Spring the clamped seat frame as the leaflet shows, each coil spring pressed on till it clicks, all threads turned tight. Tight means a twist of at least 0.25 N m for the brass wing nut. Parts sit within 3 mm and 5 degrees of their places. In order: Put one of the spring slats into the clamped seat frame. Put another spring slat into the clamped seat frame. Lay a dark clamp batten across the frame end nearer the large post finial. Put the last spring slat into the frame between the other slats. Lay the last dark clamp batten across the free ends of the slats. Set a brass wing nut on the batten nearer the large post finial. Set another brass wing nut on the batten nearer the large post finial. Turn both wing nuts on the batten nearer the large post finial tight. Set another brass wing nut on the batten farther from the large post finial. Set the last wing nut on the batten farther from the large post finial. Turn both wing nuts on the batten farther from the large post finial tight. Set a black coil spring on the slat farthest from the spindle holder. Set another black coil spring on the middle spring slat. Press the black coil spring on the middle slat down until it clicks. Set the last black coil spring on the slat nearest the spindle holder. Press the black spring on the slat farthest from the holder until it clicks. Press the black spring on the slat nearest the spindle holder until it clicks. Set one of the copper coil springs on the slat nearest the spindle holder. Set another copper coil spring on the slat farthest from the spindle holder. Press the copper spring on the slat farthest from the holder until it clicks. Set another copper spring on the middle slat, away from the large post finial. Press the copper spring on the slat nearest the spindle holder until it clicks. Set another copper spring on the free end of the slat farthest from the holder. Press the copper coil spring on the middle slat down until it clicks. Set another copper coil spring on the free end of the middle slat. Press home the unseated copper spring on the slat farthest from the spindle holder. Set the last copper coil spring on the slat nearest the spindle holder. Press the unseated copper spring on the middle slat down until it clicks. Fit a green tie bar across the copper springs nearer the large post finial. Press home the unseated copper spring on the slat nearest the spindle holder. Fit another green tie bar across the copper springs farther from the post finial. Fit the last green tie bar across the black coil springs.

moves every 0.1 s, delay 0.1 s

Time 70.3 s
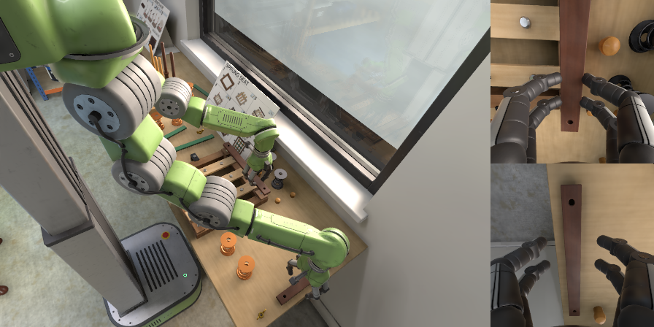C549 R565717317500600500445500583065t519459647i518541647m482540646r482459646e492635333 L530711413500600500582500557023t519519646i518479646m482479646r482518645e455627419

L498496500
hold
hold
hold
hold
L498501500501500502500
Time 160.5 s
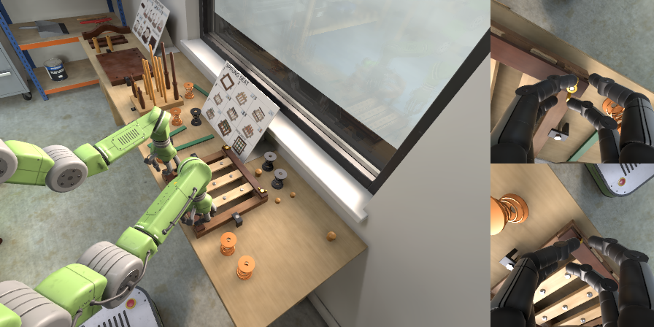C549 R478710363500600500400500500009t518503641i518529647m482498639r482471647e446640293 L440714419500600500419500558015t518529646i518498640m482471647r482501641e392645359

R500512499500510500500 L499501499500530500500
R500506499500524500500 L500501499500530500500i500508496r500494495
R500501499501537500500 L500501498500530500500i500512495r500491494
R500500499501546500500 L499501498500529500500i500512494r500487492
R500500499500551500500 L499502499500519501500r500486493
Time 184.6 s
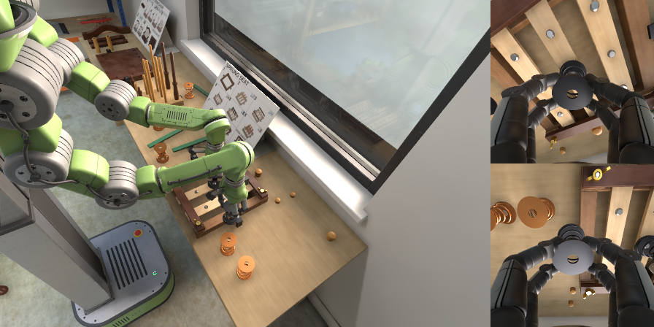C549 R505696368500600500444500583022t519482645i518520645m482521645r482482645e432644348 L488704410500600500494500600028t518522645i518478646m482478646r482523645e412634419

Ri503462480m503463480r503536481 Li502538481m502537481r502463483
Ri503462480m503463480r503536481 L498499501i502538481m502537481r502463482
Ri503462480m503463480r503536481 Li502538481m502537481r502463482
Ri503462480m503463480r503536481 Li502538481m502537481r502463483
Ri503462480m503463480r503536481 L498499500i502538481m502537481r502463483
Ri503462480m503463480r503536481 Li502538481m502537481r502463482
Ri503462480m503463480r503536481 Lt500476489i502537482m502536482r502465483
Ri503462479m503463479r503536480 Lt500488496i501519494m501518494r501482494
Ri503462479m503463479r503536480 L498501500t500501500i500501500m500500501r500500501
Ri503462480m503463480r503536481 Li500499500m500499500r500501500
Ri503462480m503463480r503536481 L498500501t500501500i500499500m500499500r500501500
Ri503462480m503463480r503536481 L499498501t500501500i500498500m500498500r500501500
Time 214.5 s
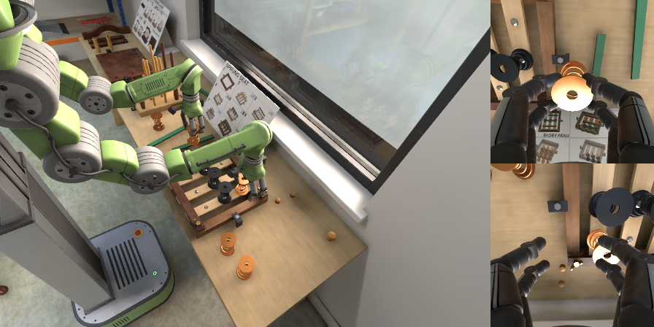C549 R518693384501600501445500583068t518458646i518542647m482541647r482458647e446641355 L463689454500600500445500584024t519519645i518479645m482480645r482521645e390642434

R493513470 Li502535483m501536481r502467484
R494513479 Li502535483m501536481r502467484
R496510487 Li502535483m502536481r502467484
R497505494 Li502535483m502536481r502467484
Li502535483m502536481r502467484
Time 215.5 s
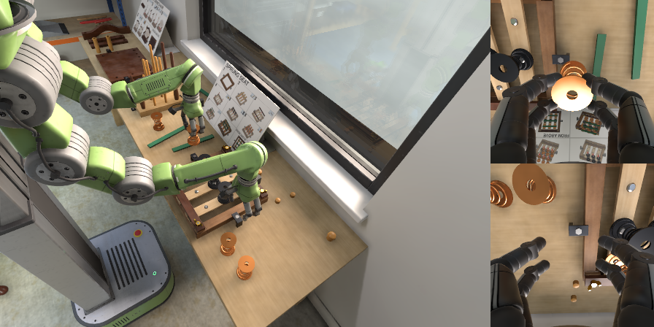C549 R515699372500600500445500583068t518458646i518542647m482541646r482458647e441643350 L463690454500600500445500584024t519519645i518479645m482480645r482521645e390642434

Li502535483m502536481r502467484 B466477500
Li502535483m502536481r502467484 B458472500
Li502534483m502536481r502467484 B457472499
Li502534483m502536480r502467483 B462475499
Li502535483m502536480r502467483 B475482500
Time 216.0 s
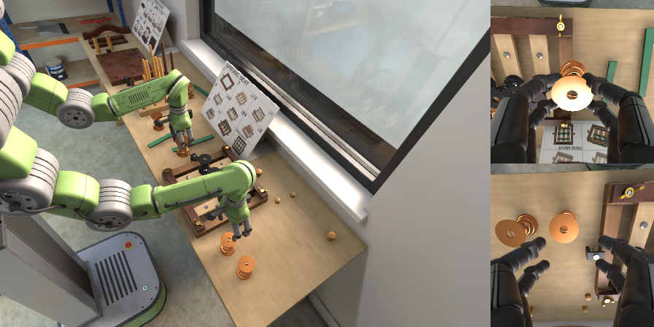C549 R506698350500600501445500584068t518458646i518542647m482541646r482458647e433643332 L453689433500600501445499584024t519519645i518479645m482480645r482521645e381642415

Li502535483m502536480r502467483 B489492500
Li502535483m502536481r502467484
Li502534483m502536481r502467484
Li502534483m502536480r502467483
Li502535483m502536480r502467483
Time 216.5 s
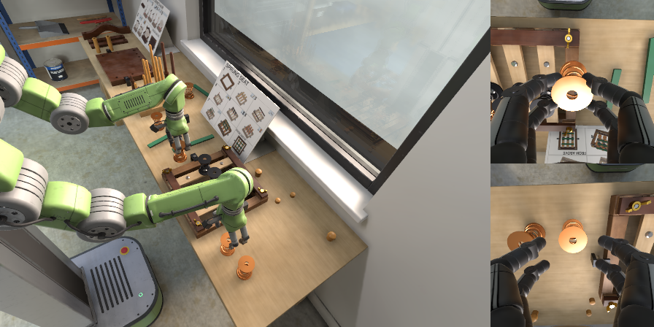C549 R505699347500600500445500583068t518458646i518542647m482541646r482458647e430643325 L453690430500600500445500584024t519519645i518479645m482480645r482521645e379642409

Li502535483m502536480r502467483
Li502535483m502536480r502467483
Li502534483m502536480r502467483
Li502534483m502536480r502467483
Li502534483m502536480r502467483
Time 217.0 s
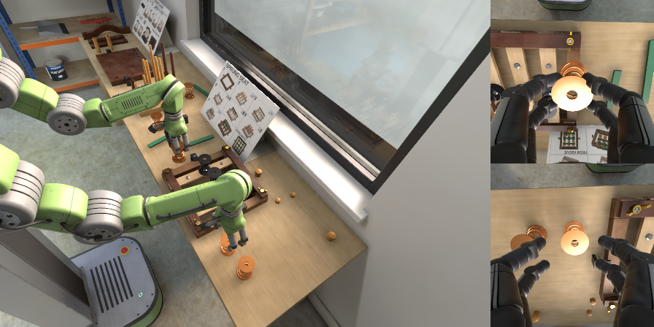C549 R504699345500600501445499584068t518458646i518542647m482541646r482458647e430643325 L452689428500600501445499584024t519519645i518479645m482480645r482521645e379642408

Li502535483m502536480r502467483
R498501501 L499499497i502535483m502536480r502467483
R499504503 L501499493i502534483m502536480r502467483
R500507504 L506504488i502534483m502536480r502467483
R501508504 L512511483i502534483m502536480r502467483
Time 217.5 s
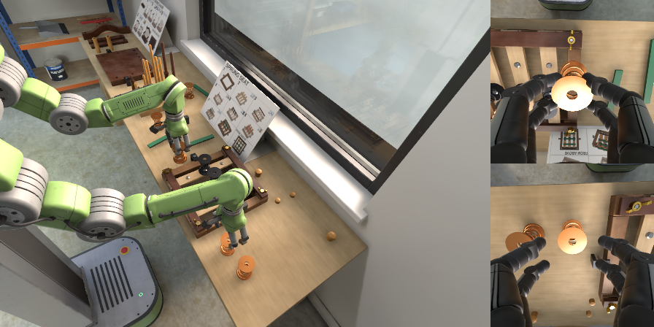C549 R505701347500600500445500584068t518458646i518542647m482541646r482458647e431643325 L453690426500600500445500584024t519519645i518479645m482480645r482521645e380642408

R500506502 L515518480499499500500i502535483m502536480r502467483
R500503501 L515522479t498476489i502535483m502536480r502467483
L512520481i502534483m502536480r502467483
R498499500 L507514486i502534483m502536481r502467484
L503506493i502534483m502536481r502467484
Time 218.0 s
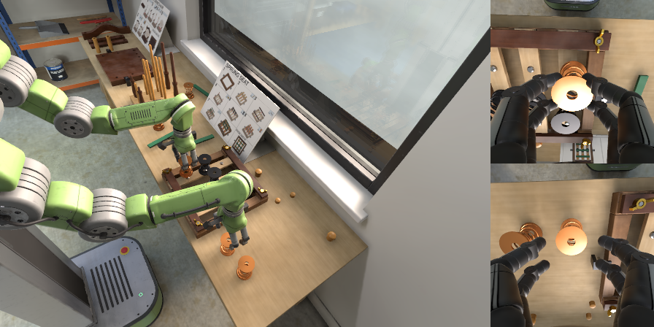C549 R505703348500600500445500584068t518458646i518542647m482541646r482458647e431643326 L460700417499600500445500583024t519519645i518479645m482480645r482521645e384642406

L500502497i502534483m502536481r502467484
Li502534483m502536480r502467483
Li502534483m502536480r502467483
Li502534483m502536480r502467483
L499501500i502534483m502536481r502467484
L499503499i502534483m502536481r502467484
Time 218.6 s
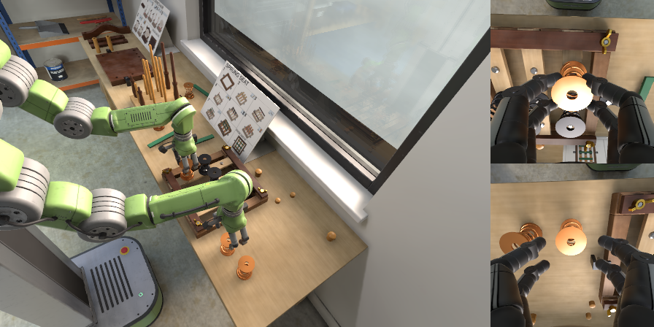C549 R505703348500600500445500584068t518458646i518542647m482541646r482458647e431643326 L461701416500600500444500583024t519519645i518479645m482480645r482521645e384643405

L499504498i502534483m502536480r502467483
L499504499i502534483m502536480r502467483
L499504500i502534483m502536480r502467483
L499504500i502534483m502536480r502467483
L499503500i502534483m502536480r502467483
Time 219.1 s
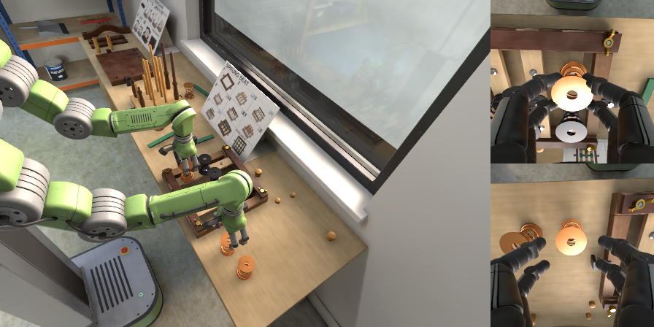C549 R505703348500600500445500584068t518458646i518542647m482541646r482458647e431643326 L461703416500600500445500583024t519519645i518479645m482480645r482521645e384643405

Li502534483m502536480r502467483
Li502534483m502536480r502467483
Li502534483m502536480r502467483
Ri500499500m500499500r500501500 Lt499477490i502533484m502535482r502468485
R499505499499500500500t500505500i500495500m500495500r500505500 L499501500t499489496i501517494m501518493r501484494
R499514498 L499501500501500499500t500501500i500501500m500501500r500499500
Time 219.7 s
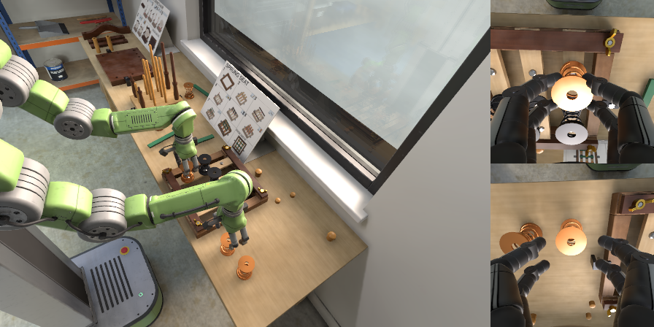C549 R505703348500600500445500584066t518459646i518541647m482540646r482459647e431643326 L461704416500600500444500583025t519520645i518479645m482480645r482521645e384643405

R498519498t500505500i500495500m500495500r500505500 L498501500i500499500m500499500r500501500
R498520499t500505500i500495500m500495500r500505500 Lt500501500i500499500m500499500
R499516500t500505500i500495500m500495500r500505500 L498499500t500501500i500498500m500498500r500501500
R500512500t500505500i500495500m500495500r500505500 L498497500t500502500i500498500m500497500r500502500
R499507500t500505500i500495500m500495500r500505500 L498495500t499510500i500490500m500489500r500510500
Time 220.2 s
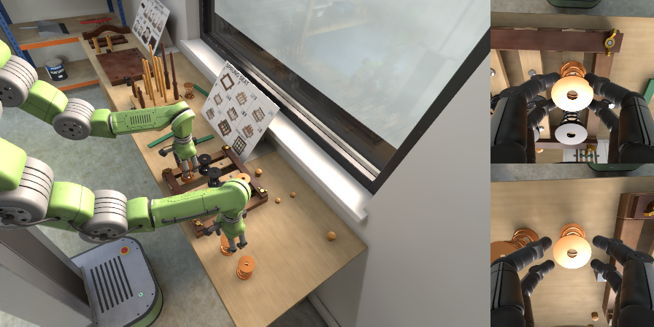C549 R505712347500600499445500583050t518467646i518534647m482533647r482467647e431645326 L461704416501600500444500583031t519523646i518476646m482476646r482524645e383643405

R498503500t500505500i500495500m500495500r500505500 L498494501t499519500i500482500m500482500r500519500
Rt500505500i500495500m500495500r500505500 L498490500t499518501i500482501m500483501r500519501
Rt500505500i500495500m500495500r500505500 L498487500t500510501i500489501m500490501r500511501
Rt500505500i500495500m500495500r500505500 L495486506i500496500r500503500
R499500500t500505500i500495500m500495500r500505500 L488488515r500499500
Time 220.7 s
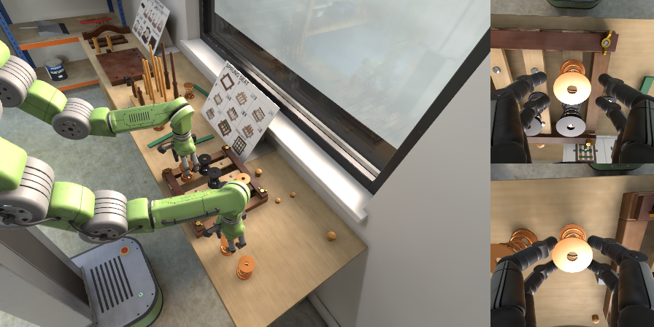C549 R505713347500600500445500584036t518475647i518527647m482526647r482474647e431645326 L460699417501600500444500583069t518542647i518458647m482459647r482543646e383643405

Rt500499500i500495500m500495500r500505500 L485493520
Rt500499500i500500499m500501500r500505500 L484500521
Rt500507498i500491497m500491497r500509497 L488505515
Rt500519494i500476491m500477491r500523491 L494508506
Rt500522492i500470488m500470488r500529487 L498509501
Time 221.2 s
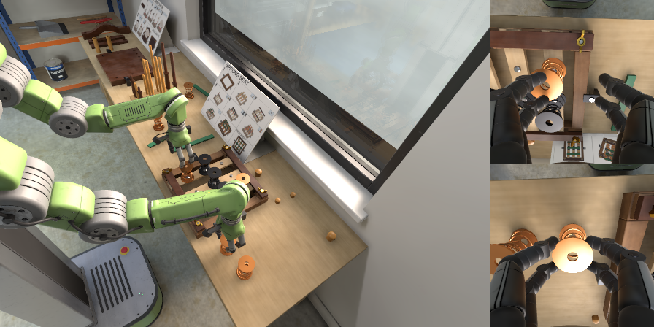C549 R505714347500600499445500584030t519477646i518524646m482524646r482478646e431645326 L454699425501600500444501583068t518542647i518458646m482459647r482542646e379644407

Rm500471488 L499509500
L498512500m500499500
L498515500
L497515501i500500502m500498501
L497515501i500498502
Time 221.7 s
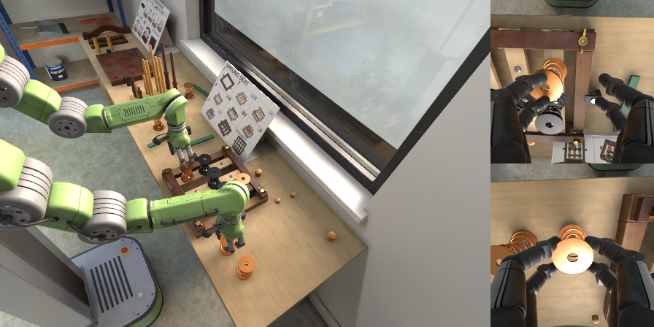C549 R504714347500600500445500584029t519478646i518523646m482522646r482478646e431645326 L455700424503600498445503583067t518542647i518459645m482460645r482542646e379644407

Li500498503m500496502
hold
R501496501 L497508501i500497503m500495502
R501491501 L497498501i500497503
R498481505 L496491503i500497503m500495502
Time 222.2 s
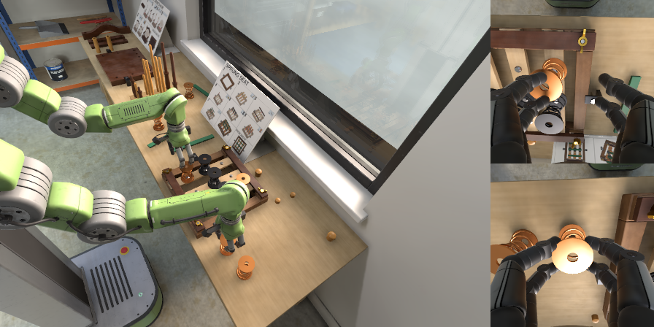C549 R505712347500600500445500583029t519478646i518523646m482522646r482478646e431645326 L454699425502600498445503583069t518542647i518457647m482458647r482542646e379644408

R492470510 L495487506
R485460518t499521491i500468486m500469486r500531486 L489484514i500501500m500501500
R477455527t499524489i500465483m500465483r500534483 L482485523i500502499m500503499
R471460539t500527488i500461480m500462481r500537481 L475490535i500502498
R467470547t500526488 L471495546
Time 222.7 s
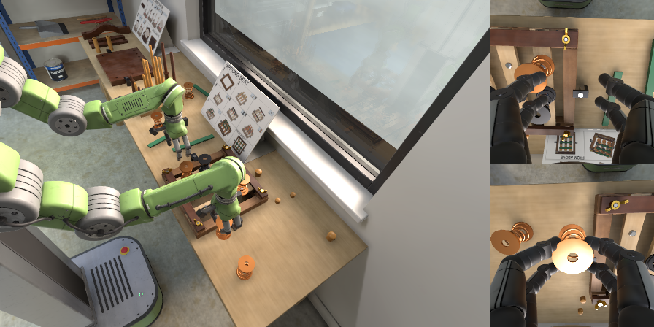C549 R499696356501600500445501584028t518479646i518523646m482522646r482479645e428643327 L450694432501600500445501583069t518542647i518457648m482457647r482542646e377644409

R464482553 L468499553
R463492554 L467500555
R463500553 L466500555
R464505550 L466500554
R467513544 L466500554
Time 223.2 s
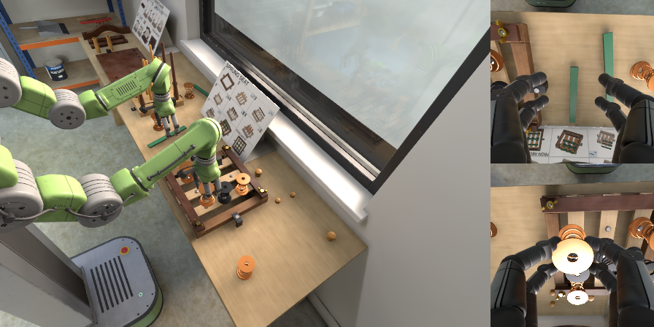C549 R480690386500600499445501584028t519479646i518523646m482522646r482479645e423642336 L433693463501600499445501583068t518542647i518458647m482458647r482542646e371643417

R472522537 L465499555501500501500
R479524527501499500500 L466500555
R487519517 L468503552
R493511509 L471510546
L476518538
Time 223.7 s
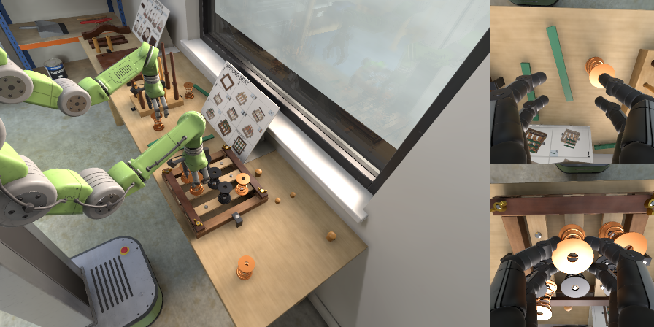C549 R472700399500600499444501583028t519479646i518523646m482522646r482479645e422644341 L417695491500600499445501583068t518542647i518458646m482458647r482542646e371640429

L482521527
L489517517
L495509508
L498503502
hold
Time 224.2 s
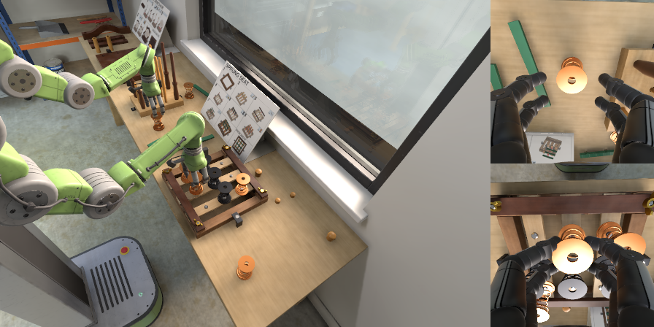C549 R471700399500600499444501583028t519479646i518523646m482522646r482479645e422644340 L412703500500600500445500583068t518542647i518458646m482458647r482542646e371640434

hold
hold
L500499499
hold
R500500498 L501499498
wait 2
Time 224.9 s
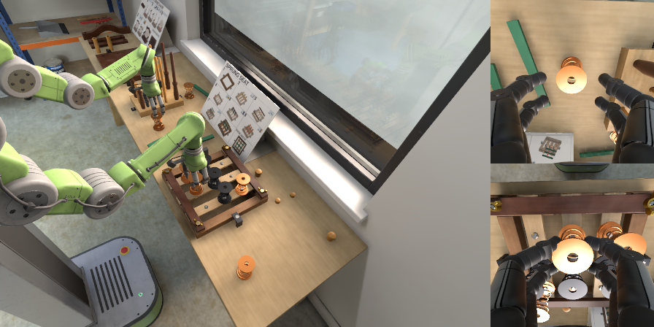C549 R471700399500600499444501583028t519479646i518523646m482522646r482479645e422644340 L412703500500600500445500583068t518542647i518458646m482458647r482542646e370640434

R500499498t499526488i501461480m501463481r501536482
hold
R500500499
R500503499
R499506499
R499506499
R499505499
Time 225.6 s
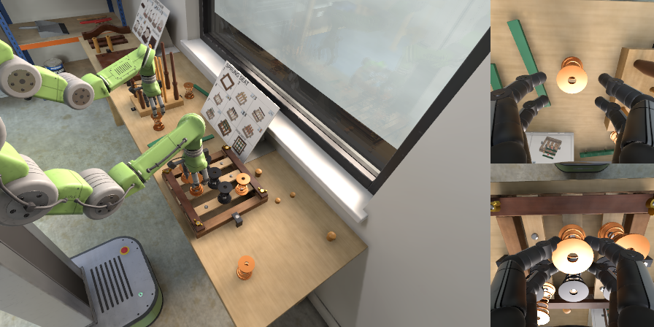C549 R472702399500600499444501583028t519479646i518523646m482522646r482479645e422644340 L412703500500600500445500583068t518542647i518458646m482458647r482542646e370640434

R499504499
R500504499
hold
hold
Rt499525489i501463481m501464482r501535484 L500501499i500501500r500499500
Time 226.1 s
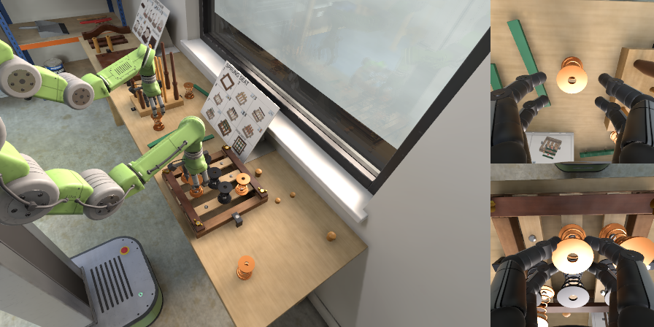C549 R472704399500600499444501583028t519479646i518523646m482522646r482479645e422645340 L412703500500600500445500583068t518542647i518458646m482458647r482542646e370640434

R499501499t500512495i501481493m501481493r501518494 L500508499t500495500i500505500m500505500r500495500
Rt500499500i500499500m500499500r500501500 L500516499500501500500
Ri500501500m500501500r500499500 L500520499t500495500i500505500m500505500r500495500
R499500498500500501500t500499500i500502500m500502500r500499500 L500519499t500495500i500505500m500505500r500495500
R499499498t500499500i500502500m500502500r500499500 L500515499t500495500i500505500m500505500r500495500
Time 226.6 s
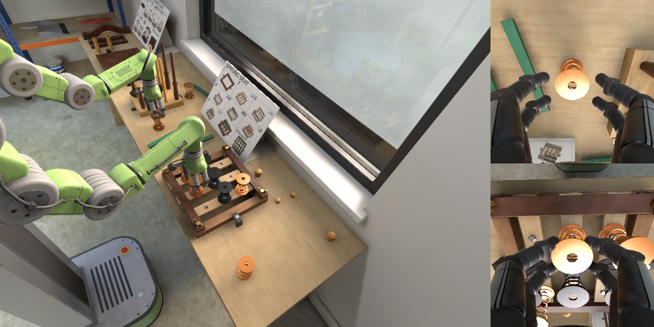C549 R471704399500600500444500583032t519476646i518525646m482524646r482476646e422645340 L413709500500600500445500584058t518537647i518463647m482462647r482537646e371640435

R500497499t500498500i500503500m500503500r500498500 L500510499t500495500i500505500m500505500r500495500
R500494499t500490500i500509500m500510500r500490500 L500505499t500494500i500505500m500505500r500495500
R500492498t500485500i500514500m500514500r500485500 Lt500494500i500505500m500505500r500495500
R500489498t499486500i500513500m500514500r500485500 L499500498500500500500t500494500i500505500m500505500r500495500
R501487497 Lt500494500i500505500m500506500r500495500
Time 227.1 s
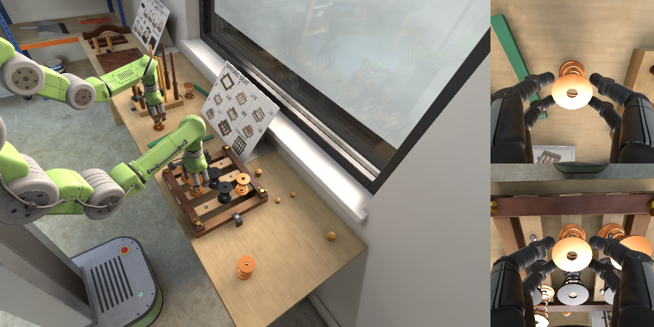C549 R471702399500600500444500583049t519467646i518533646m482532646r482468646e422645340 L413714500500600500445500584044t518529647i518469647m482469647r482531646e371641435

R506487490 Lt500494500i500505500m500506500r500495500
R512490481 Lt500494500i500505500m500506500r500495500
R514496478t500499500 Lt500499500i500505500m500506500r500495500
R513502480 Li500500499m500501499r500495500
R508507488 Lt500492497i500508497m500509497r500492498
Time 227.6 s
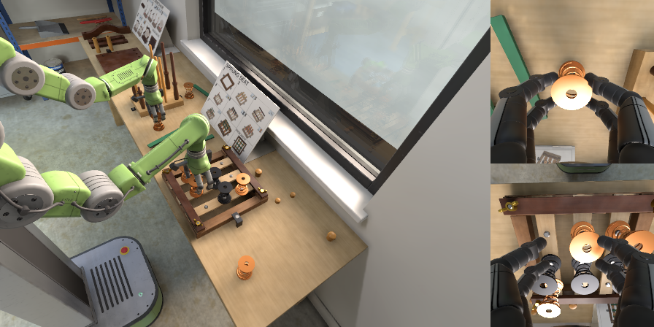C549 R475697393500600500444500583066t518459646i518541646m482541646r482459646e422644338 L413714500500600500445500584033t518523647i518474647m482475647r482524647e371641435

R503509495 Lt500480492i500523491m500524490r500477491
R500509499 Lt500477491i500530488m500531487r500472488
R499510498i500501501m500501501
R499512498
R499515497i500502502
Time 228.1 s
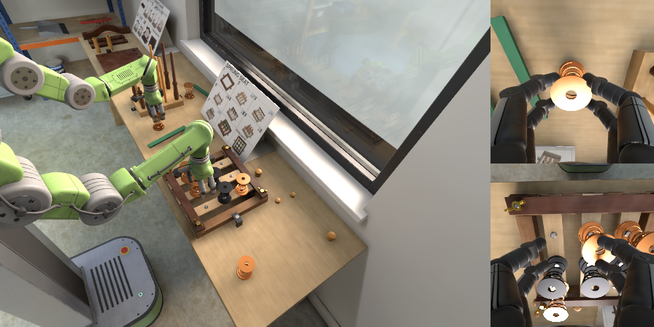C549 R477700391499600501444498583066t518458646i518541645m482541646r482459646e423645337 L412714499500600500445500584028t519520646i518476646m482477646r482521646e371641435

R500515498i500503502m500503502 Li500529488m500530487r500473488
R500515497
Ri500504502m500504502 Lt499478491i500531487m500532486r500472487
R500513498i500504502 L502499500r500471487
R499504498496501498500i500505503m500504502 L502494499t499477490i500532486m500533485r500470486
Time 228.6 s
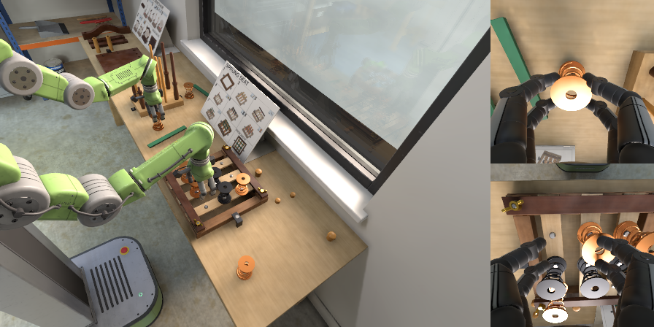C549 R477700391498600503444496583065t518458646i518540645m482540646r482459646e423645336 L412714499500600500445500584028t519520646i518476646m482477646r482521645e371641435

R500495497m500505502 L504488497500499500500t500477490i500533486m500534485
R502489494m500504502 L508476490500498500500i500533485m500535484r500469485
R506485490m500502501 L512464481500496500500t500476489i500534485r500468485
R512484479i500499499m500498499 L517453468500494500500t499473487i500537482m500538481r500465482
R519487468i500498499 L523448458500492500500i500538481m500539480r500464481
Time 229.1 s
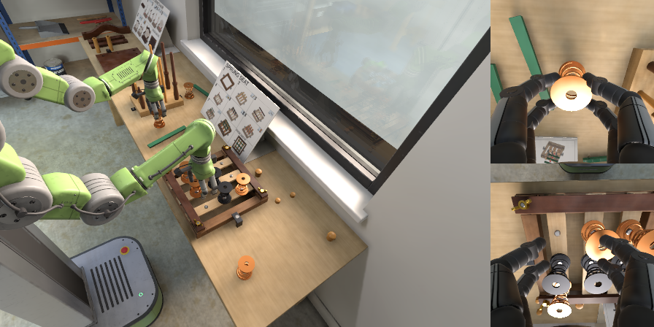C549 R480696388499600500444500583070t518458646i518545648m482545648r482459646e423644335 L416703494500600500442500581027t519520646i518477646m482477646r482521645e371641430

R528492458i500498499 L529448450500491500500
R534498451 L534453446499490501500
R538501447 L537464444499489501500
R539500446 L537475444499489500500
R539499446 L535487444498489500500
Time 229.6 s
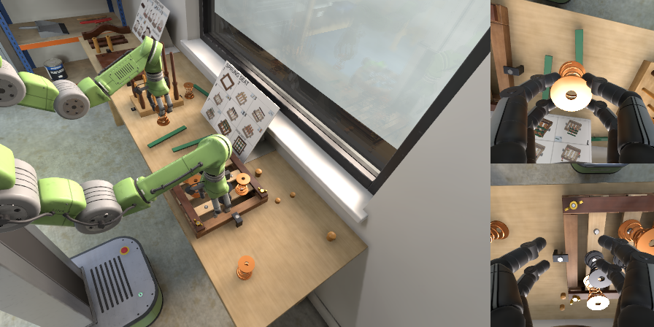C549 R495693364499600500444499583068t518458646i518542647m482542647r482459646e428643329 L431680468500600501429499570027t519520646i518477645m482477646r482521645e374639419

R538500446 L534494445498489500500
R537501446499501499500 L534498444499489500500
R536504448 L534499444499489500500
R531513455 L535500444499489500500
R525520464 L535500444499489499500
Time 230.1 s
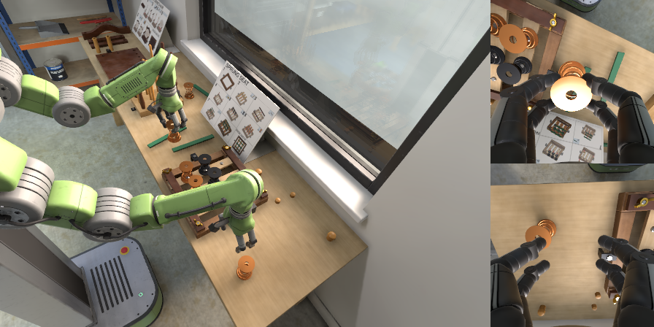C549 R513695337499600500445499584068t518458646i518542647m482542647r482459646e439640323 L448678439499600501417499555027t519520646i518477645m482477646r482521645e381639412

R517521476 L534499444499490499500
R510515486 L533499445499490499500
R503508494500500499500 L533499445499489499500
L533499445500489499500
R499499500 L533498445500489499500
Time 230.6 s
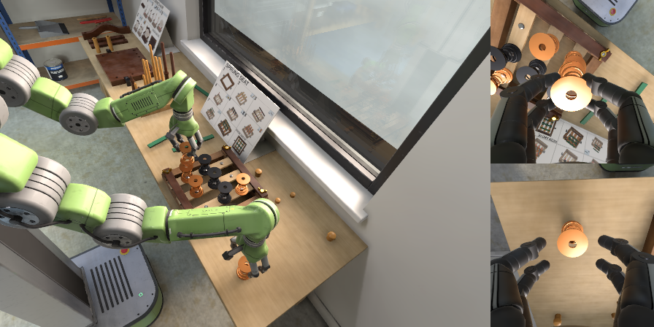C549 R520703327499600500445499583068t518458646i518542647m482542647r482458646e443640320 L466678410499600500408499538027t519520646i518477645m482477646r482521645e393638403

L533499447499489499500
R499499500 L529504452499491499500
L525511460499492499500
L518522470499494499500
L511531481499496498500
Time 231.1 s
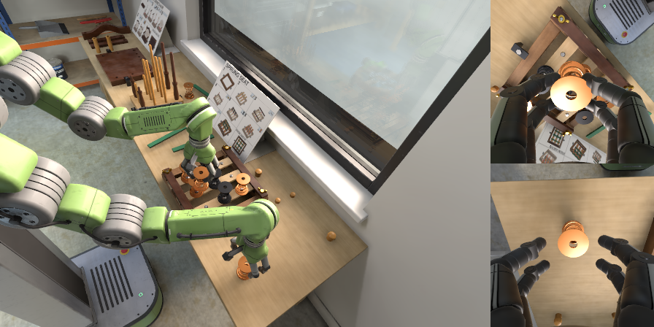C549 R520703327500600500445500584068t518458646i518542647m482542647r482458646e443640320 L479681387499600501403499524027t519520646i518477645m482477646r482521645e404632394

L504538490
L501537497
L499528500
L499518501
L498508501
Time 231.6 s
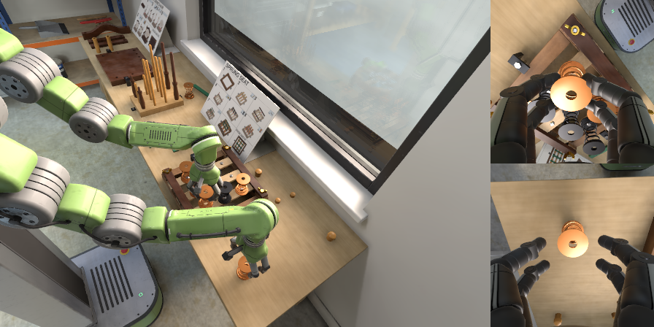C549 R520703327500600500445500584068t518458646i518542647m482542647r482458646e443640320 L482697382499600500402499520027t519520646i518477645m482477646r482521645e406631392

hold
hold
hold
L499499500
hold
R498498501
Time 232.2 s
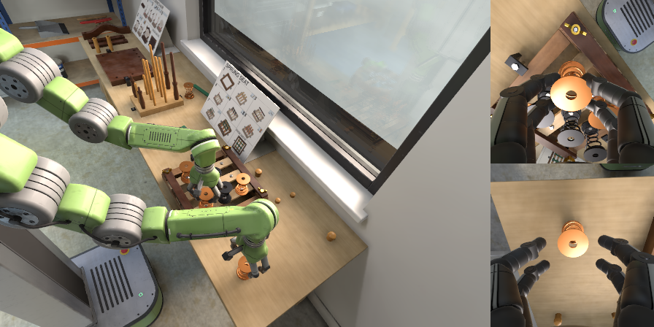C549 R520703327500600500445500584068t518458646i518542647m482542647r482458646e443640320 L482700382500600500402500520027t519520646i518477645m482477646r482521645e405632392

hold
R498499501
R498499501
hold
L498500501
L498503502
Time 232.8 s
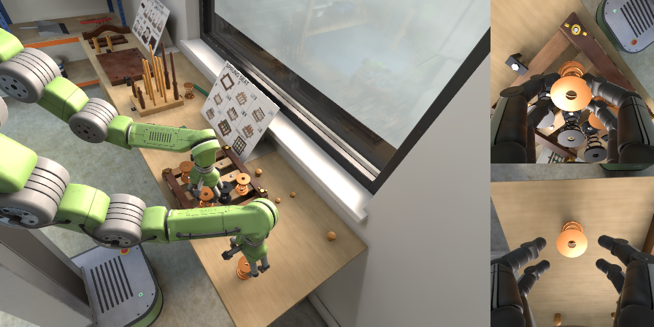C549 R519703327500600500445500584068t518458646i518542647m482542647r482458646e442640321 L482700382500600500402500520027t519520646i518477645m482477646r482521645e405632392

L498507504
L499507503
L499506502
L499504500
L498503500
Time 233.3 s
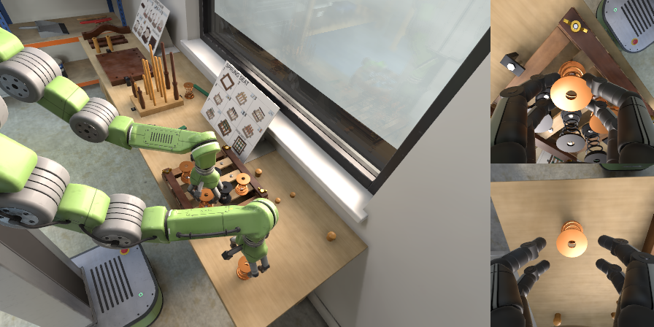C549 R520703327500600500445500584068t518458646i518542647m482542647r482458646e442640321 L483703383500600500402500520027t519520646i518477645m482477646r482521645e406632393

hold
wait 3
L498499501
L497499502
hold
hold
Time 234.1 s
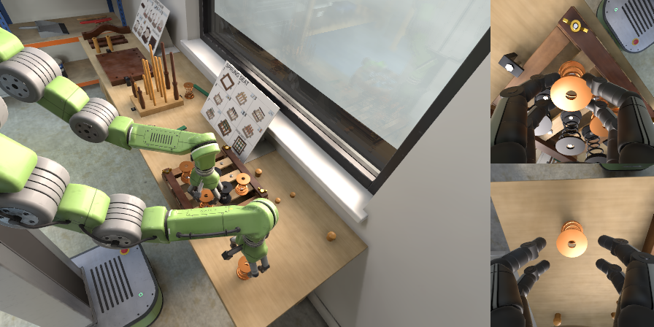C549 R520703327500600500445500584068t518458646i518542647m482542647r482458646e442640321 L482704383500600500402500520027t519519646i518477645m482477646r482521645e405632393

hold
R499507501t500505501i500495500m500495500r500505501 L498501501501500501500t500486495i501521493m501521493r501480493
R500516501 Lt500501500i500501500m500501500r500499500
R499521500t500505500m500495500r500505500 Li500499500m500499500r500501500
R499519500t500505500i500495500m500495500r500505500 L498500501t500501500i500499500m500499500r500501500
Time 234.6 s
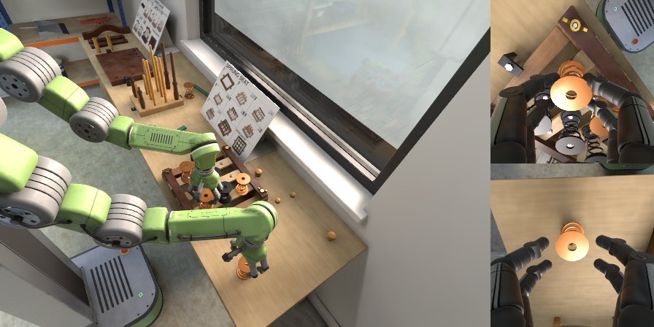C549 R520708327499600500445500584059t518463647i518538647m482538647r482463647e443640321 L482704383500600500402500520031t519522646i518475646m482476646r482523646e406632393

R499514501500500499500t500505500i500495500m500495500r500505500 L498498500t500501500i500499500m500499500r500501500
R499510501t500505500i500495499m500495500r500505500 L499496499t500502500i500498500m500498500r500502500
R499504500t500505500i500494500m500495500r500505500 L499494499t500511500i500491500m500491500r500510500
R498502499t500505500i500494500m500495500r500505500 L499492499t499517500i500485500m500485500r500515500
Rt500505500i500495500m500495500r500505500 L498488500t499517500i500485500m500485500r500516500
